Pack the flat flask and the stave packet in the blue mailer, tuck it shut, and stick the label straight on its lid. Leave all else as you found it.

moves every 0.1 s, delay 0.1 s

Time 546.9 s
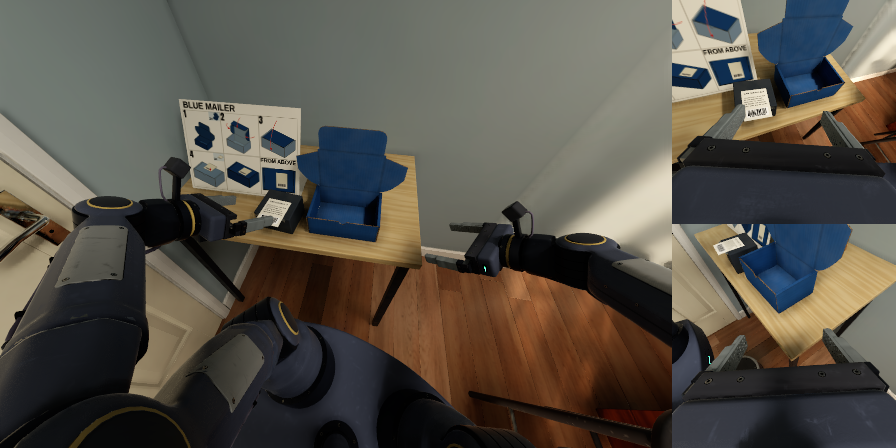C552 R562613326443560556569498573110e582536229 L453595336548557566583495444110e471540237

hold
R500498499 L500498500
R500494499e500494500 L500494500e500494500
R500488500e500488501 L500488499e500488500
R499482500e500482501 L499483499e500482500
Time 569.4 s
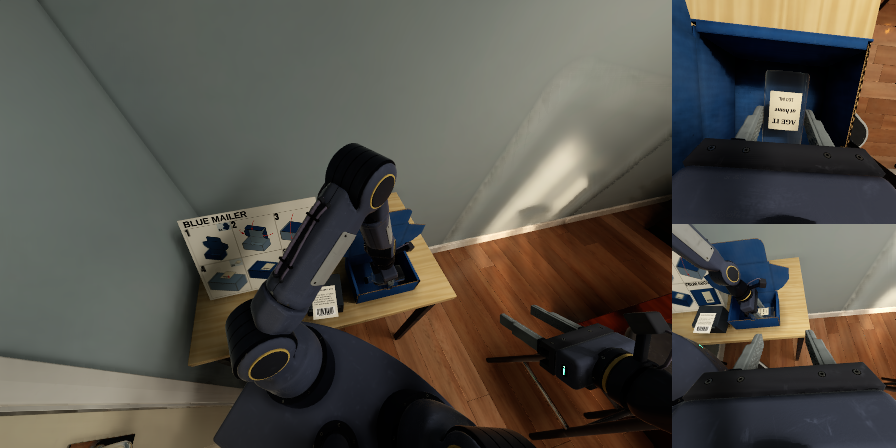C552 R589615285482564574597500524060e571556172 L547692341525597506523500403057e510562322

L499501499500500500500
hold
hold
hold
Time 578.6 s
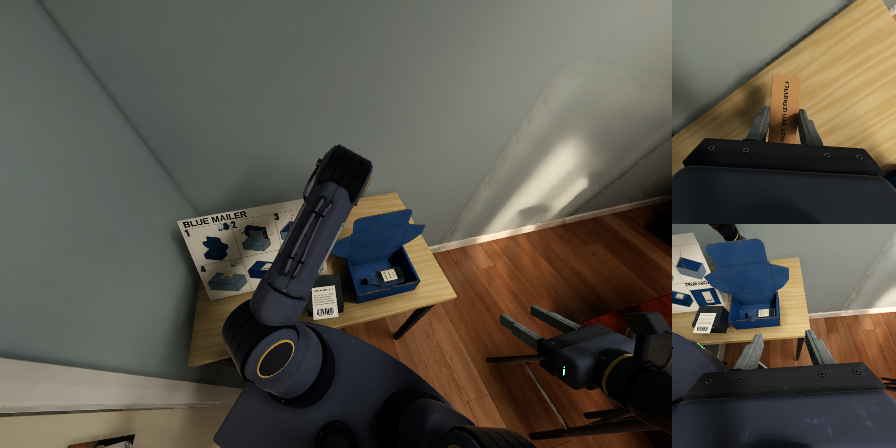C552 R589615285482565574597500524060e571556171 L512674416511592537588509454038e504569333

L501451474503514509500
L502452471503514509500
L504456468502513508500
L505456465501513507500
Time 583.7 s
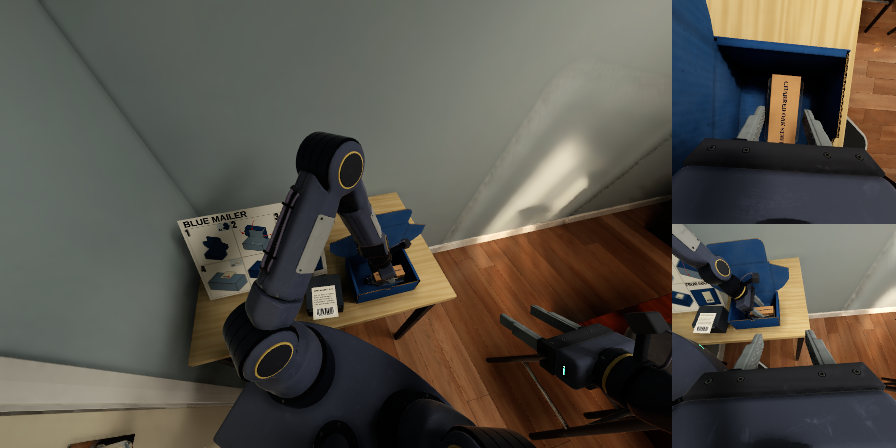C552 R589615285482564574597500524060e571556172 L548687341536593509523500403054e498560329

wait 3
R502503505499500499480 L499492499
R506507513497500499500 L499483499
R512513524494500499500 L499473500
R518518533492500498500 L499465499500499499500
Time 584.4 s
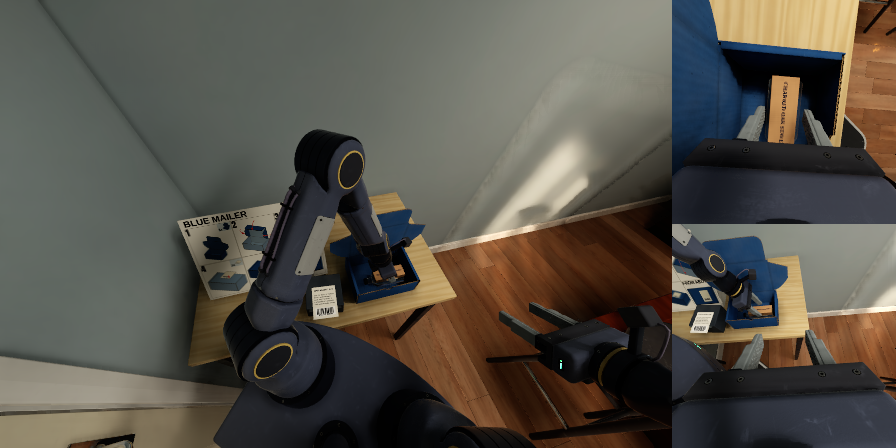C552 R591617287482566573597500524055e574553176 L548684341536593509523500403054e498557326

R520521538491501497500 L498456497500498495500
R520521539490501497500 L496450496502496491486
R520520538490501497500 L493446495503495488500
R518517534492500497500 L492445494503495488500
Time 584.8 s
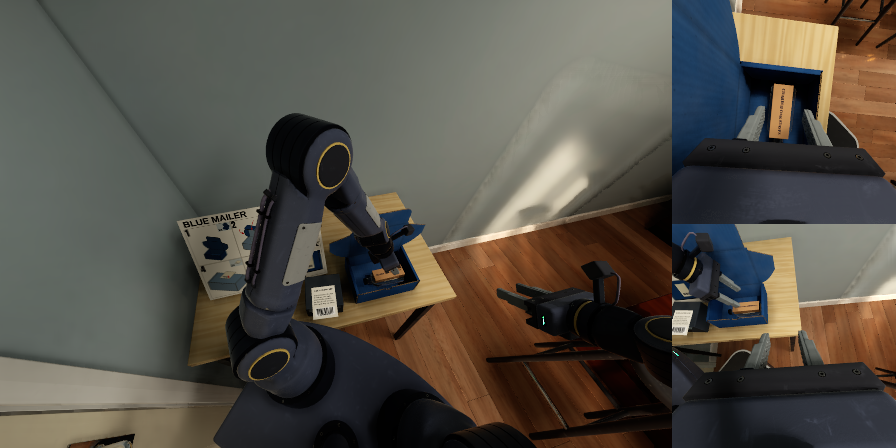C552 R599625303484576564597501523040e581539204 L547666340542590511526500403054e488545315

R513512524495500498500 L490446497503495488500
R509508515497500498500 L489445499503495489500
R504503506499501499500 L487448503503496490500
L486448507503496491500
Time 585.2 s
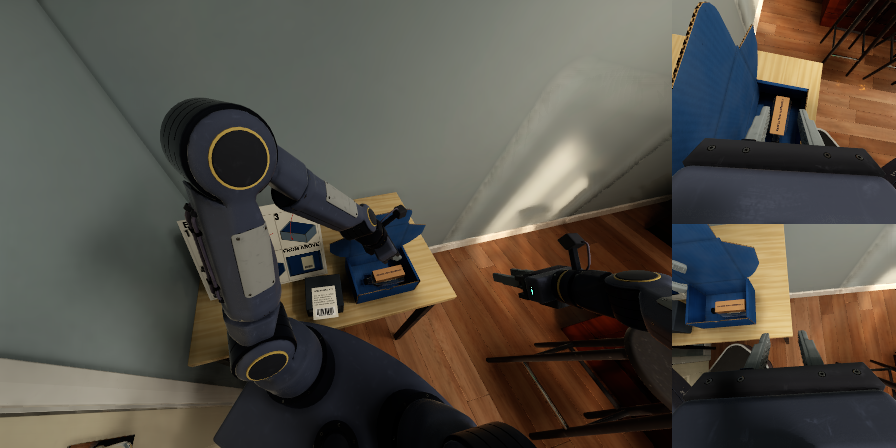C552 R605631313486582556597500523040e579535229 L543643339556581519533499406040e467535301

L482450514502496492500
L479454521502497493500
L476461530502498494500
L475468536502498495500
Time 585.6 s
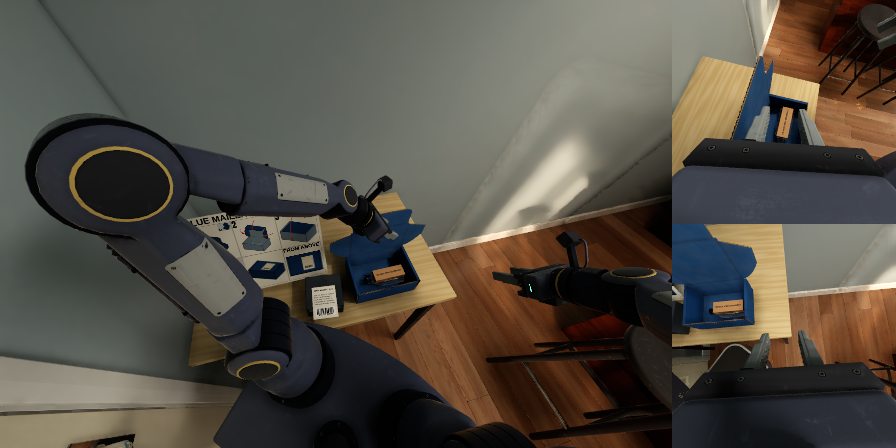C552 R606632314487582556597500523040e579535231 L536622345564572524538498407040e449534290

R499500499 L475476541502498496500
L476484544502499496500
L476491548502499497500
L477497547503500498500
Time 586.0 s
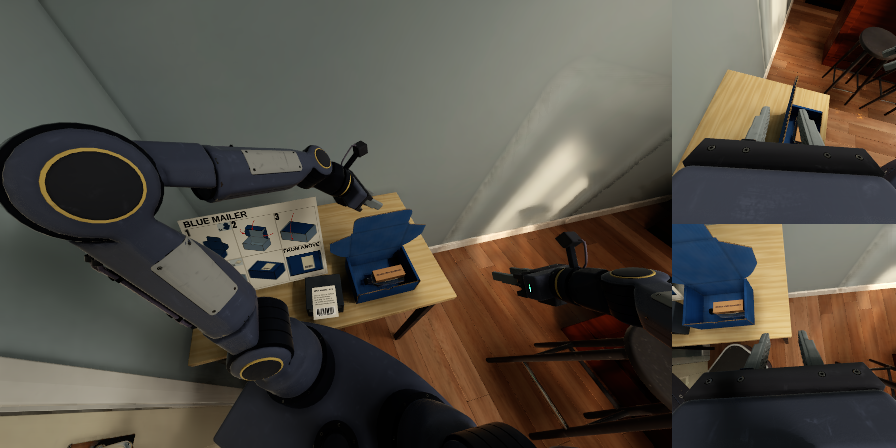C552 R606632314487582556597500523040e579535231 L526612362569567528540497408040e445535290

L478500546503500498500
L480502542
L486502531
L491501518501500500500
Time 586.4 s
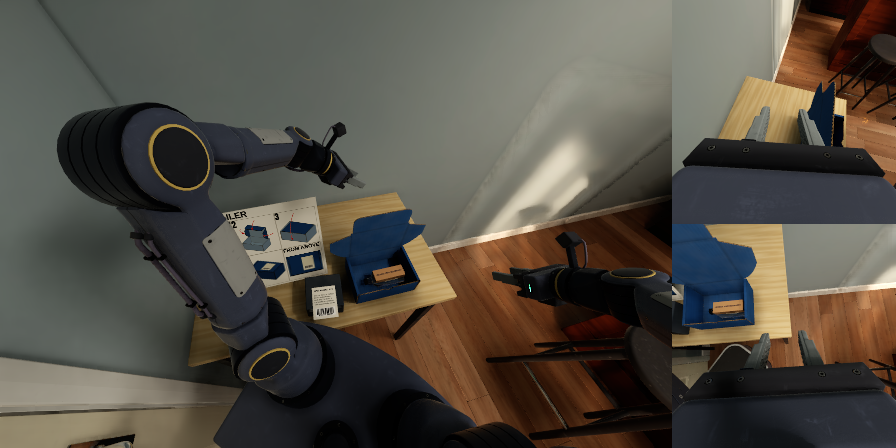C552 R606632314487582556597500523040e579535230 L518611379570565529540499408040e455535299

L495500508
hold
hold
hold
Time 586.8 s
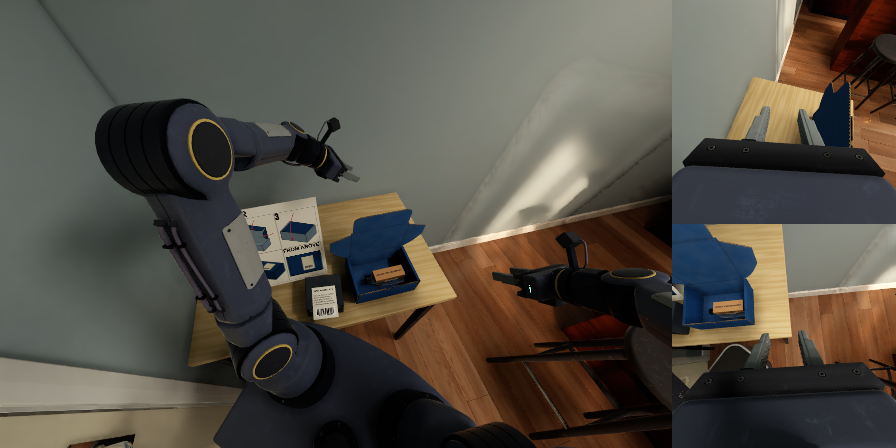C552 R605632314487582556597500523040e579535230 L514612387570565530539500408040e458536302

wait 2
R500498498 L500499498
L501499498
L500499498
hold
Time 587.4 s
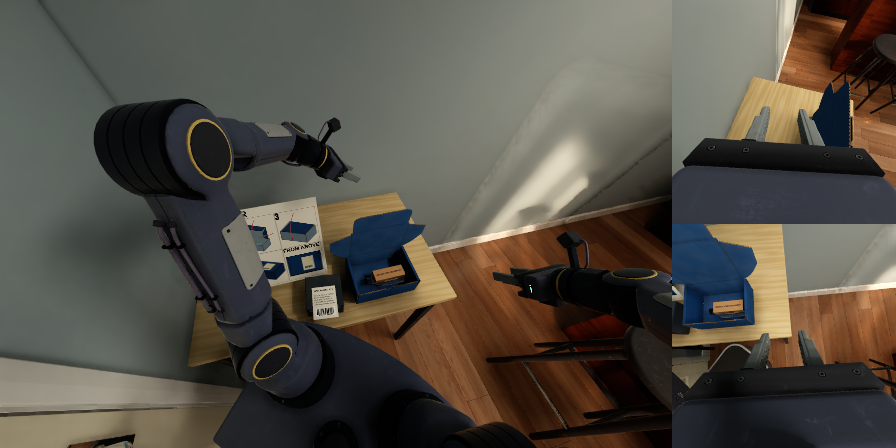C552 R606631314487582556597500523040e579535230 L515612386570565530540500408040e457536302

hold
hold
B498495506
L500499499 B495487517
B491478530
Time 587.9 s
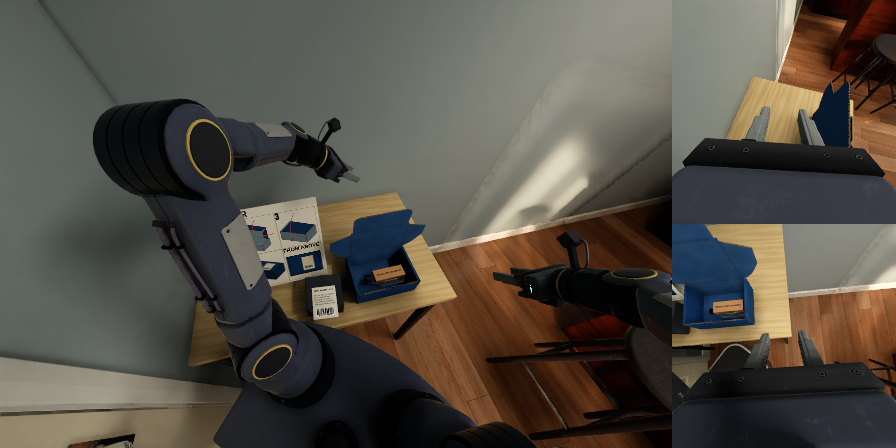C552 R606631314487582556597500523040e580535229 L515612386570565530540499408040e458536301

R501499497500500500500 B488469542
B485461552
B483453561
B481448569
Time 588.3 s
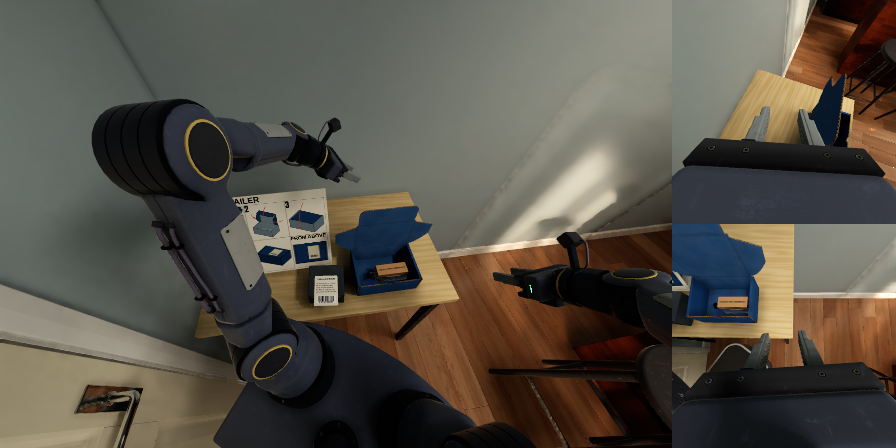C552 R606631314487582556597500523040e581535229 L515612386570564530539500408040e458536298

B480443576
B480442577
B480441578
B480441578
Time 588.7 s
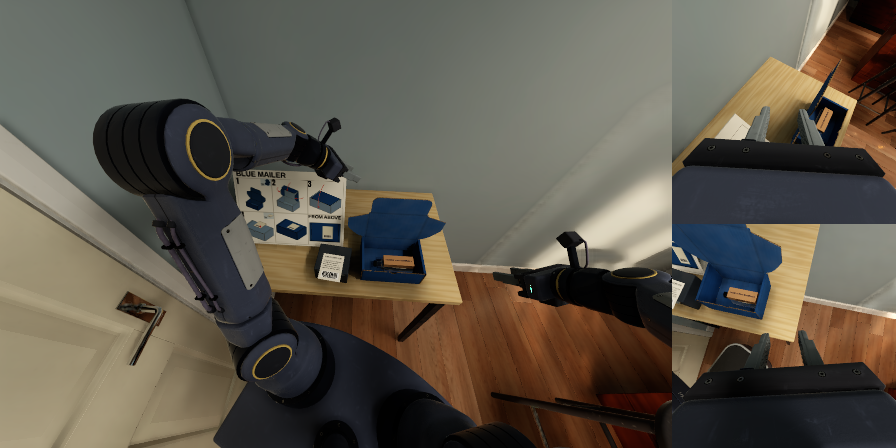C552 R606631314487582556597500523040e582535230 L515612386570564530540500408040e458536298

B480442577
B481447570
B483453563
B486460553
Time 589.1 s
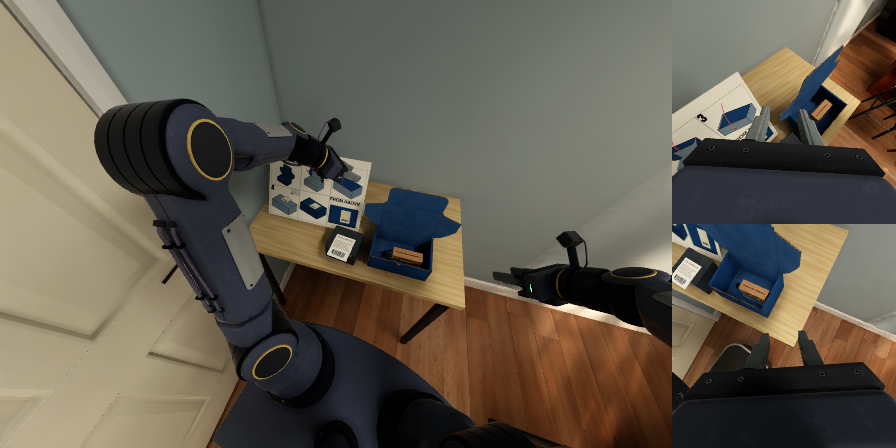C552 R606631314487582556597500523040e579535231 L515612387570564530540500408040e457536303

B488467545
B490475533
B494485520
hold
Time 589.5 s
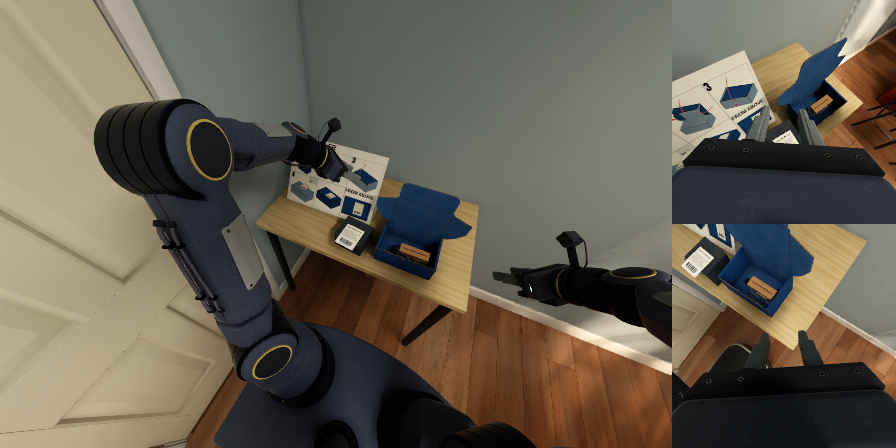C552 R605631314487582556597500523040e579535230 L515612386570565530540500408040e457536301

hold
hold
hold
hold
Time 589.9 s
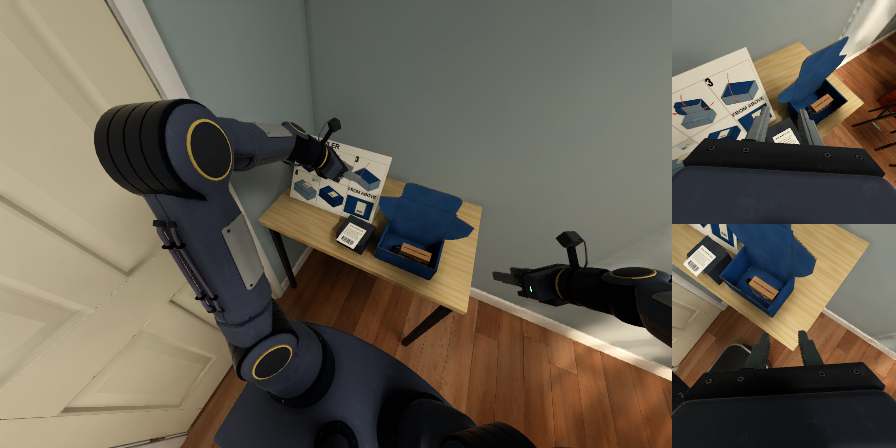C552 R606631314487582556597500523040e579535230 L515612386570565530540500408040e458536302

hold
hold
R499499500500500500490 L499500499500500500490
R500500501500500497500 L499502497502498502500
R500500503500499494500 L498504494504496504500
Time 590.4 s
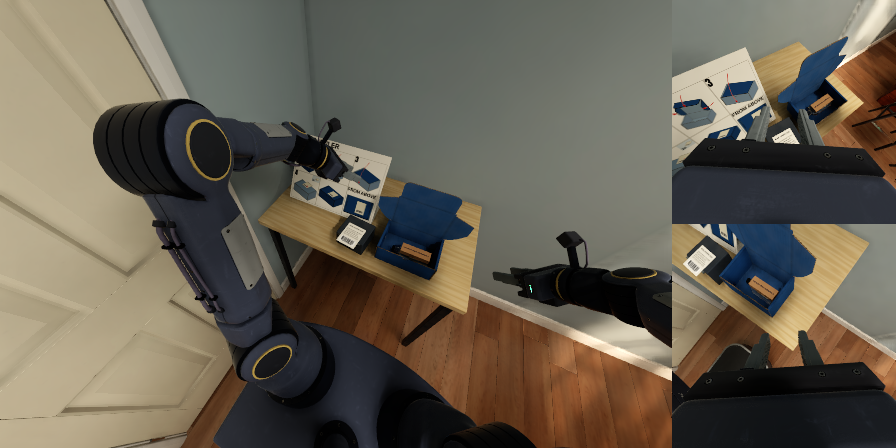C552 R605631314487582556597500523040e579535230 L515612386570565530540500408040e457536302

R500501506500498490500 L496508488506493507500
R500501509500497487500 L494513483507490511500
R498500510499497485500 L494517478508490513500
R497499509499497485500 L493519475507491512500
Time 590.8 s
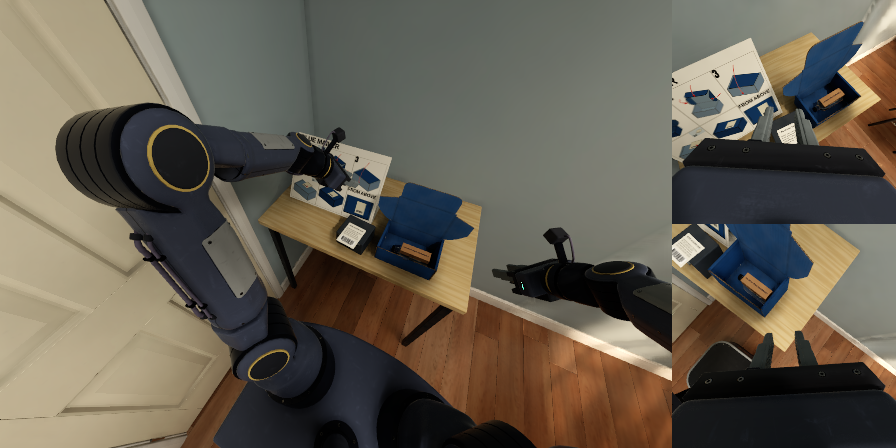C552 R606632317497583555596487525030e578534231 L513616382560569541548511413030e453535296

R496499509499496485500 L496524477505493513500
R496499509498495484500 L500529482503495516500
R498500513497493485500 L505528497501501516500
R501502517496490488500 L510523513497508513500
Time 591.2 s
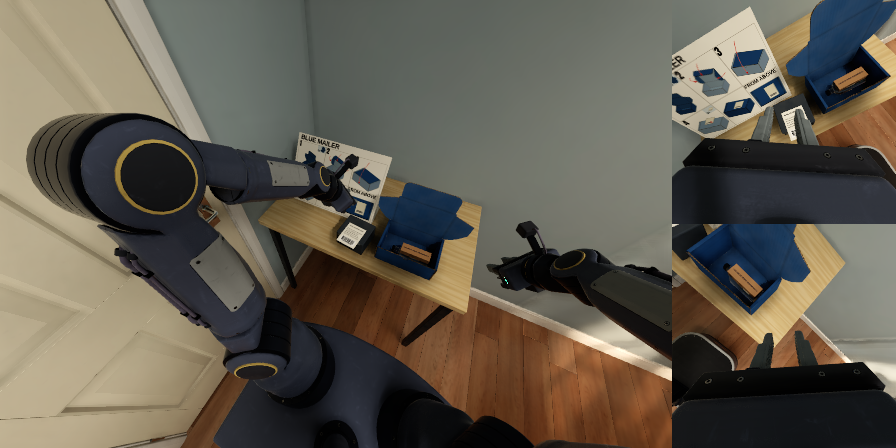C552 R605632321512583554589467531030e572533235 L512626373541575552552528419030e458533290

R505505522495488493500 L512518525493513508500
R509508527494486498500 L514514529492516505500
R513510530494485502500 L514510529493517502500
R515511531495485506500 L515509528493518500500
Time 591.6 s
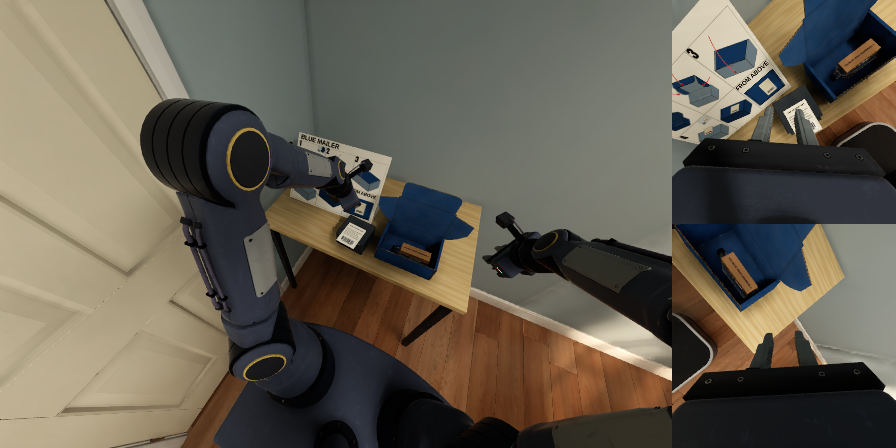C552 R606634329515585551579459546030e571535247 L516634380536583543537529412030e470536303

R516512530496486509500 L515508527493518499500
R515511528496487510500 L514508526494518498500
R515511526497487511500 L514508524494518497500
R513510525498487512500 L513508522494518496500
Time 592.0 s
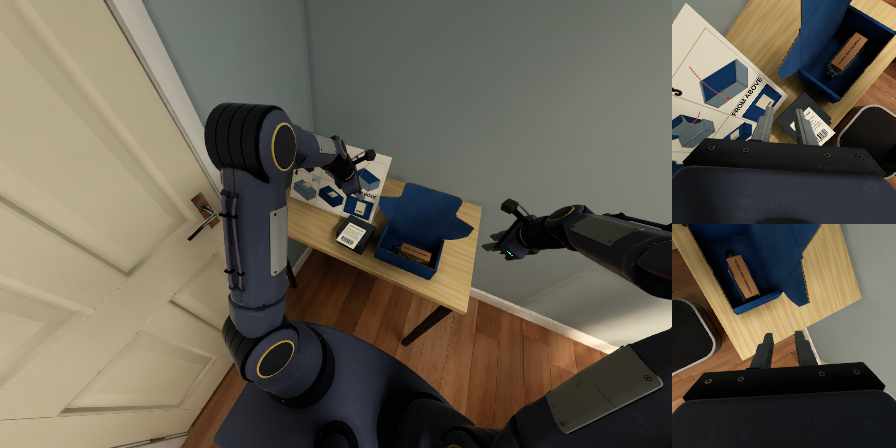C552 R613639343494590544570472566030e583543261 L523639394545587521510519402030e473545320

R513510523498488512500 L513508519494518496500
R511508521499488512500 L513509516494517496500
R509508518499489513500 L512509512493517495500
R508508516500489514500 L512509509493517494500
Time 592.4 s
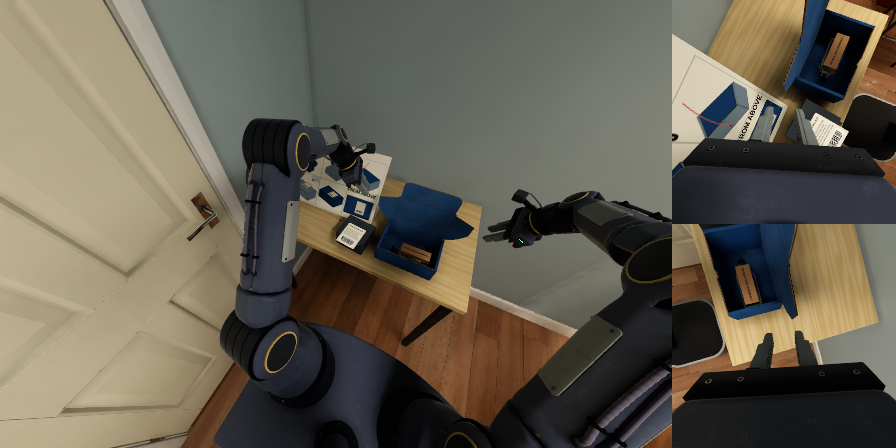C552 R618644353471588537560486579030e595557274 L529643402552585500485510402030e476558335

R505507513500490513500 L511509505493516494500
R503506510501491512500 L510509501494515494500
R500504507501493510500 L507506498495512495500
R499503503501496507500 L504504497496508496500
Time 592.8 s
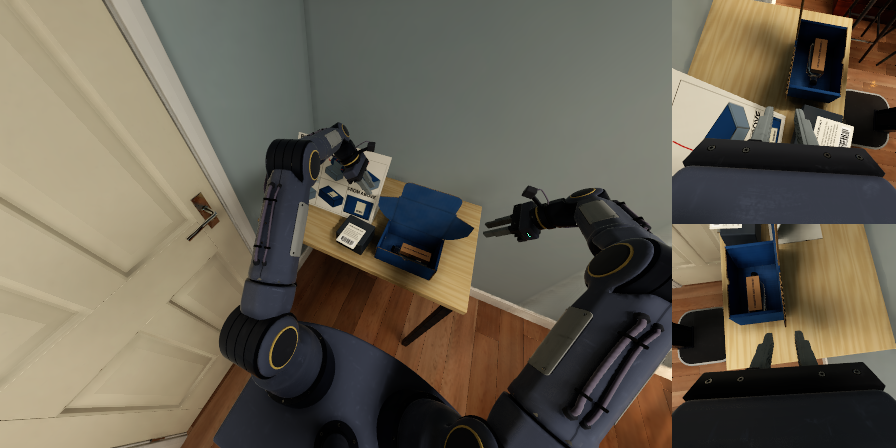C552 R621647359449581531549497587030e605574282 L534647405556580478462502408030e478574346

R499501501500498504500 L502502498498504498500
hold
hold
R498500499 L500500498
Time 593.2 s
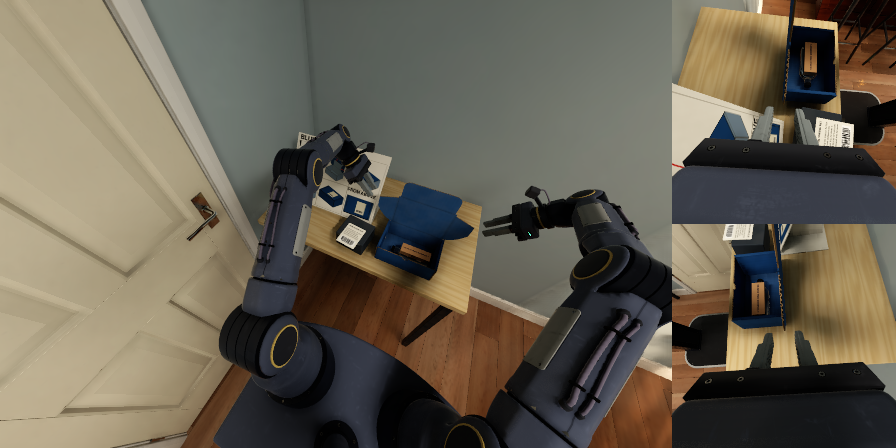C552 R621648361442577529545501589030e608581284 L535648405557577471455500411030e479580349

R495505501 L504504496
R491510503501500499500 L509509494
R488514504 L512513493500501499500
R488514504 L512514492
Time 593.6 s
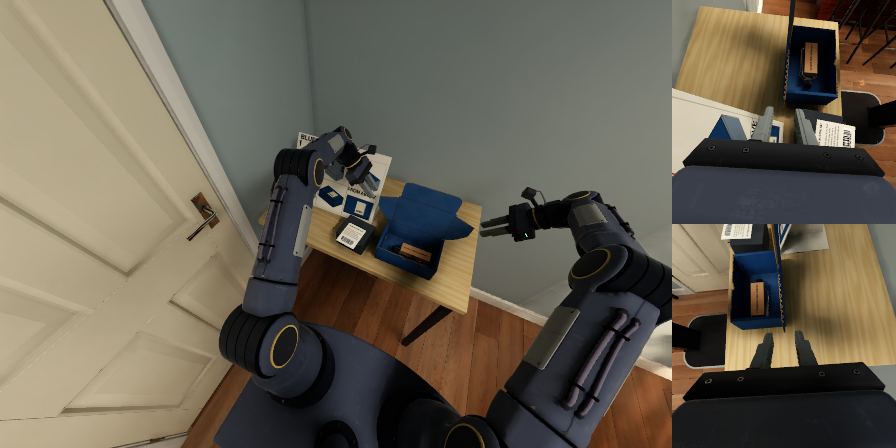C552 R619650362443577529545500589030e607581285 L537650403557577471455500411030e480580349

R488515505 L511515492500500500500
R488514505 L510514493
R489512504 L509513494
R492509502 L507509495
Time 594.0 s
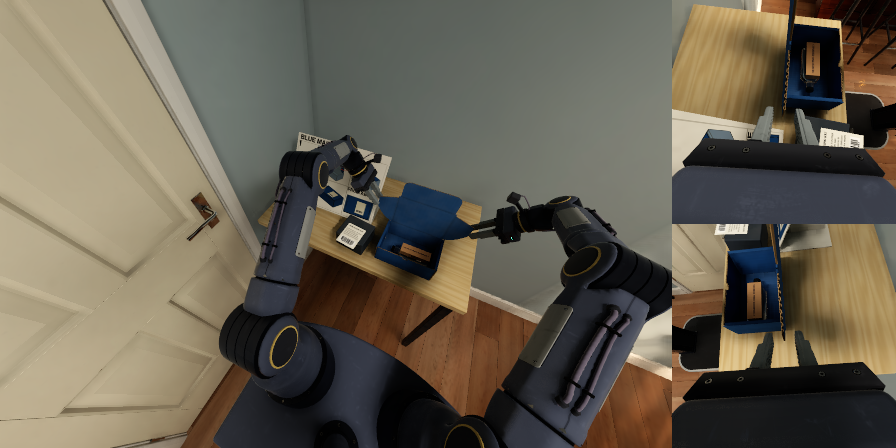C552 R615657364443577529545500589030e606582287 L542657401557576471455500411030e483582349

R495505501 L504505497
L501501498
hold
R500499498500500500470 L499499499500500500470
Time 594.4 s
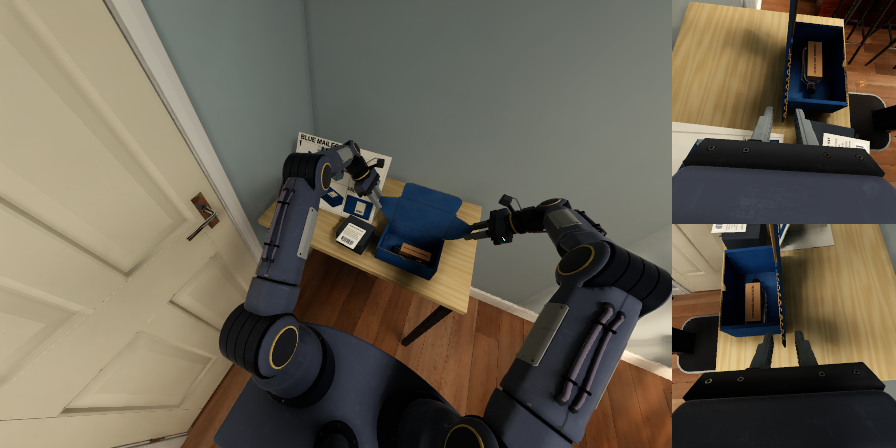C552 R612660365443577529545500589030e605583288 L544660400557576471455500411030e484583350

hold
R500499499
hold
hold
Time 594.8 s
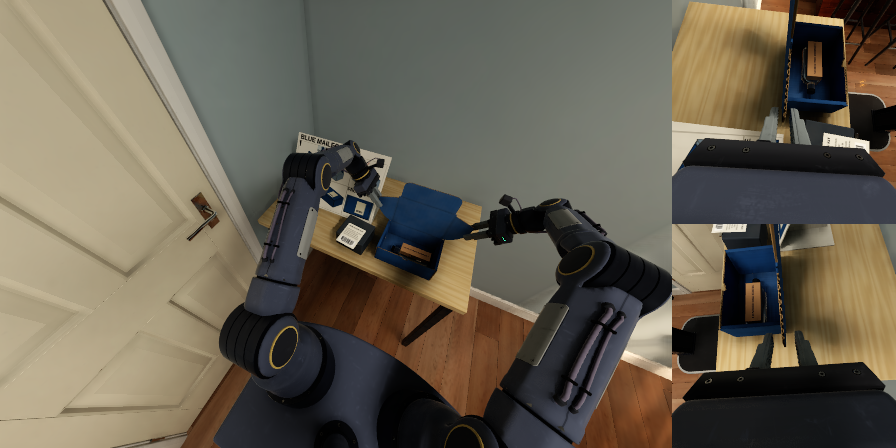C552 R612660365443577529545500589030e605583288 L544660400557576471454500411016e484583350

hold
hold
hold
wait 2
R499499497500503500500 L499498497500497500500
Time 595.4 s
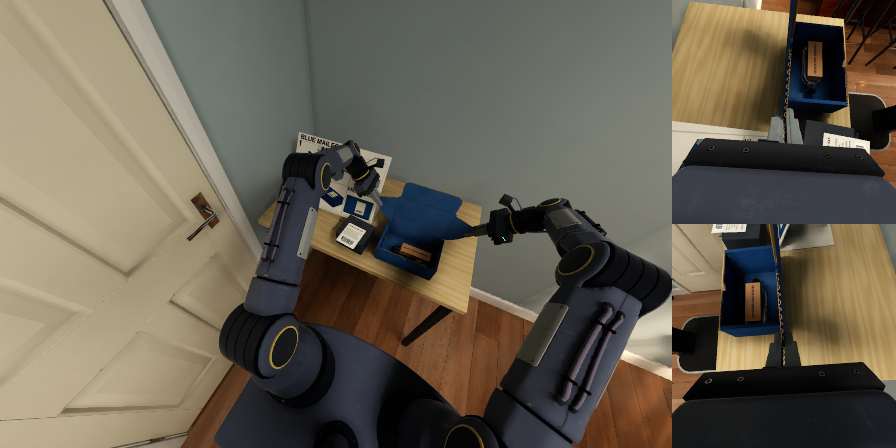C552 R612660365443577529545500589002e605583288 L544660400557576471455500411002e484583350

R498499496500507500500 L498498495500493500500
R496499493500512500500 L497498493500488500500
R495498492500516500500 L497499491500485500500
R494498491500518500500 L497499490500482500500
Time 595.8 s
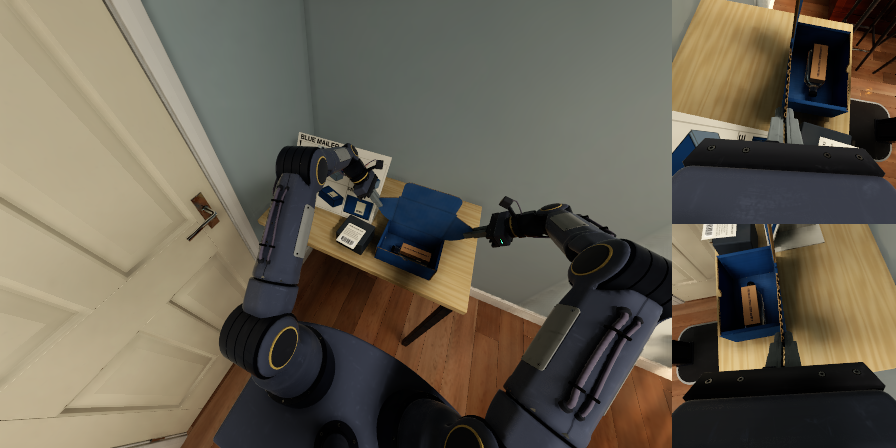C552 R612660364446577535554500584002e605578285 L543659398560577477464500407002e482577347

R493499492500519500500 L497499490500481500500
R492499493500519500500 L498499490500481500500
R492499493500519500500 L499499490499481500500
R492499493500518500500 L500498490499482500500
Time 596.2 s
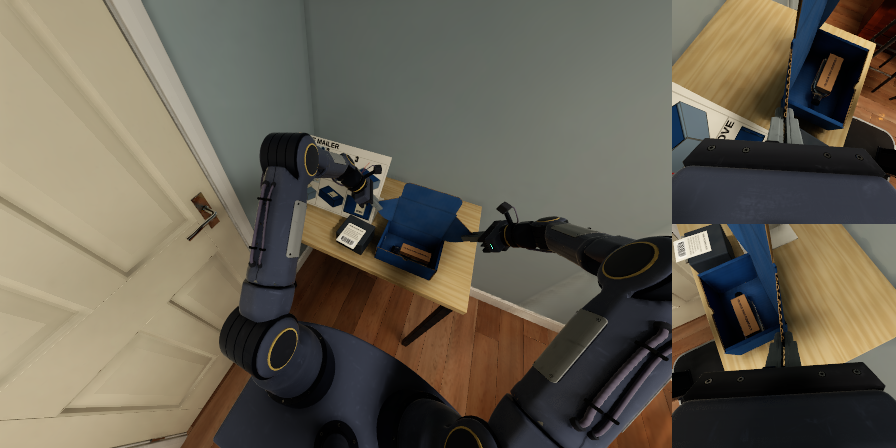C552 R609660361459577550577499564002e602567279 L542660394565576496493501400002e478567342

R491499494500518500500 L500499489500481500500
R491499495500518500500 L501499489500481500500
R490499495500519500500 L502499489500481500500
R490499496500518500500 L503499490500482500500
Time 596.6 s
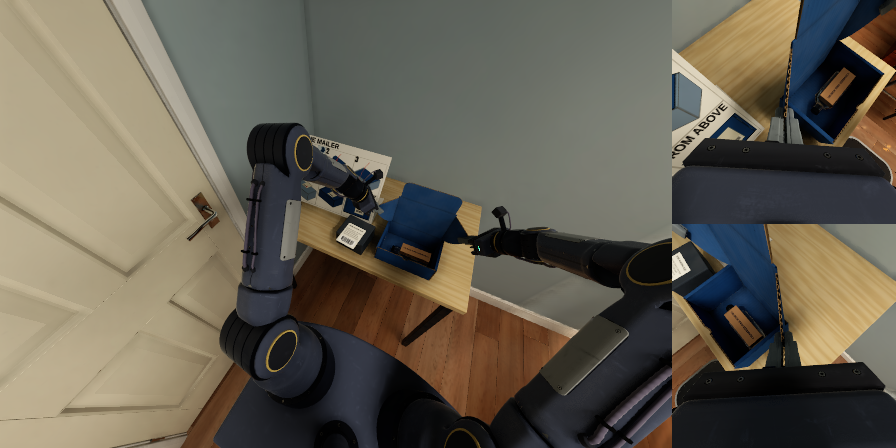C552 R606660359473576558590499543002e599559274 L543659391563576512518500402002e476559336

R490499497500518500500 L503499490499482500500
R490499498500518500500 L504499490499482500500
R490499498500518500500 L505499491500482500500
R490500498501518500500 L505500491500482499500
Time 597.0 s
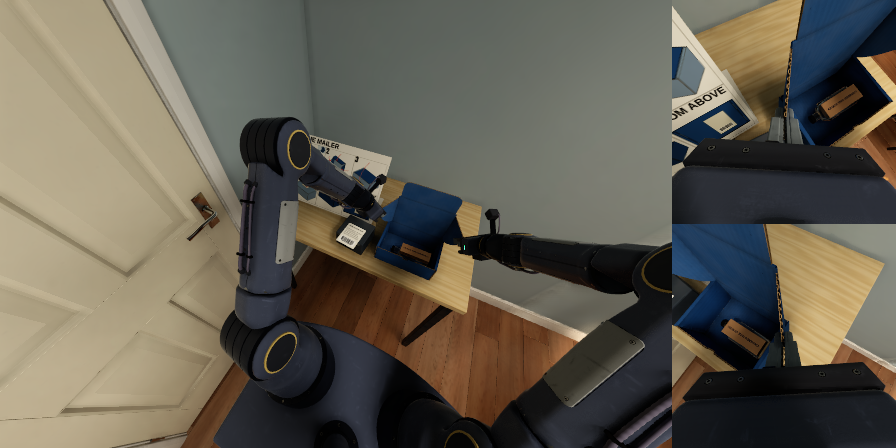C552 R602659358490577563599500516002e596555271 L544659387558577529544500410002e476555332

R489502498501518500500 L505501490500482499500
R489502498501518500500 L505501490501482499500
R490501499503518500500e527521496 L506501490502482498500
R490502499504518499500e517519505 L505501491503483497500
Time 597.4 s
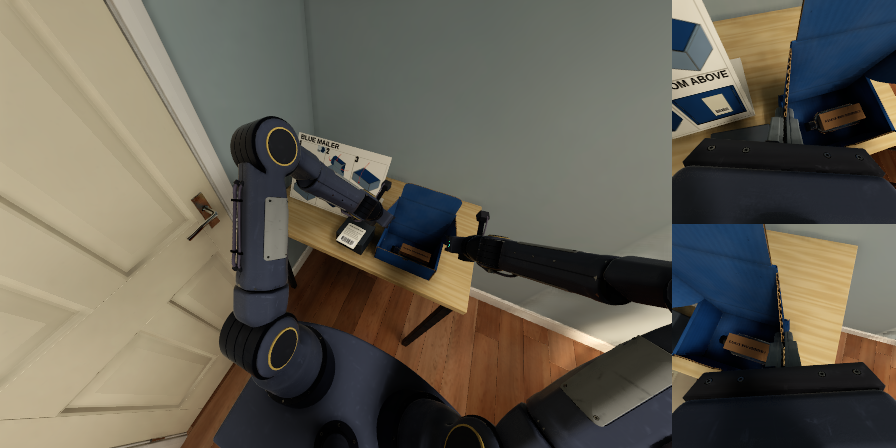C552 R598660357510576565599499485002e604558266 L546660383546576546570501429002e470557335

R490502499505517499500 L505502491504483496500
R489503499507516498500 L505503491505483496500
R490505498509515497500 L504504491507484495500
R491507497511513496500 L502506491510488493500
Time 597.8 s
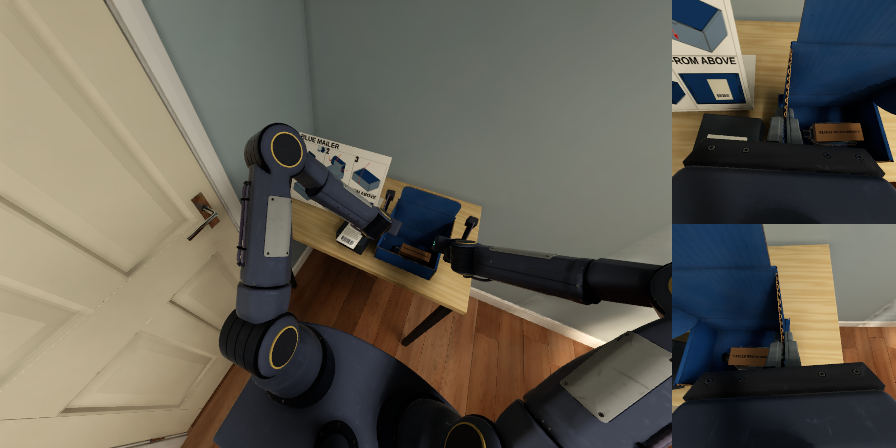C552 R594661357529569566592499460002e608565270 L549661380536570562586501449002e472563340

R492509495514509495500 L500508491512491492500
R494511493515505493500 L498510491514495491500
R496512492516502492500 L497511492516498491500
R496513493516500492500 L497512493517500492500
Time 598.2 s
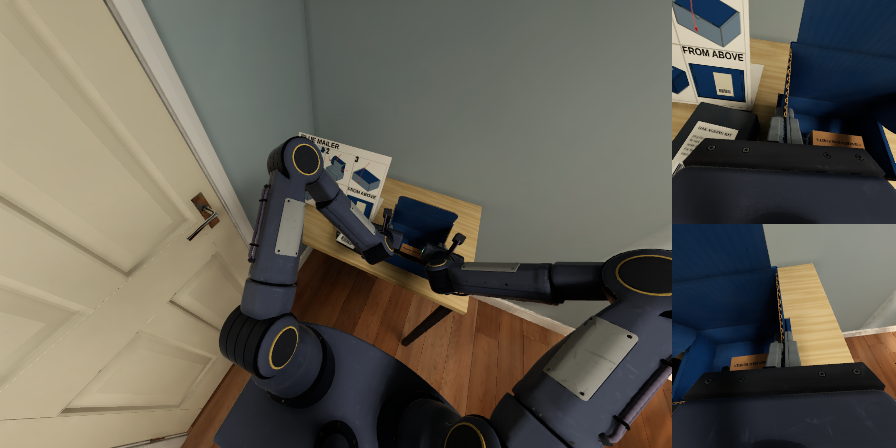C552 R591665355542552575587502450002e609576279 L549665376536552578591498459002e479573346

R497514494516500491500 L497513493517500492500
R497514494516500492500 L497513494516500492500
R498513495514500492500 L498512495514500492500
R498510496511500494500 L498509496511500494500
